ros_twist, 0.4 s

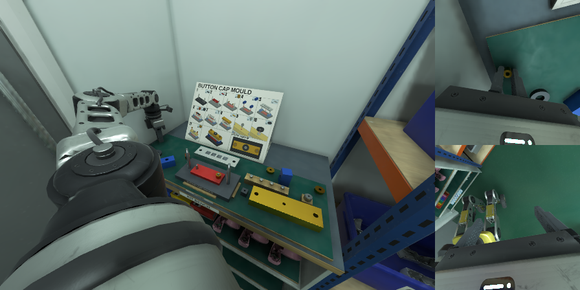R 200 -299 1053, 0 0 -100, 0 -100 0, 110. L 168 759 847, 0 0 -100, 9 -100 0, 17. Base. Head 58 35. Camera 87 75 1250, 43 69 -58, 85 -53 0

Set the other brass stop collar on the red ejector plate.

right_twist: {linear: {x: 0.000, y: 0.000, z: 0.000}, angular: {x: 0.00, y: 0.00, z: 0.00}}
right_gripper: {position: 0.110}
left_twist: {linear: {x: 0.004, y: -0.022, z: 0.170}, angular: {x: 0.00, y: 0.00, z: -0.08}}
left_gripper: {position: 0.000}
cmd_vel: {linear: {x: 0.000, y: 0.000}, angular: {z: 0.000}}
head: {pan: 0.00, tilt: 0.00}
